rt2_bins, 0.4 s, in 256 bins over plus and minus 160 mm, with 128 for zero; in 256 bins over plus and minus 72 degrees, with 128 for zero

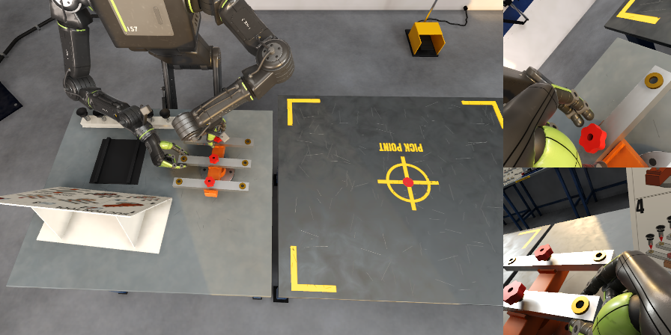R 431 107 81, 2 84 -54, 100 -3 -1, 13, tips 17 26 124, 17 65 125, 6 45 63, -10 43 56, -22 42 51. L 350 216 107, 1 0 -100, 95 -31 1, 51, tips 15 -15 124, 24 -81 125, 6 -81 124, -10 -39 62, -21 -40 56. Base. Camera 897 385 965, -45 -4 -89, -5 100 -3

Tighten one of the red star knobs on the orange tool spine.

0 128 128 128 128 128 128 254 128 128 128 128 128 128 128 128 128 128 128 128 128 128 128 129 129 129 127 128 208 124 128 128 128 128 128 128 128 129 128 128 128 129 128 128 129 128 128 128
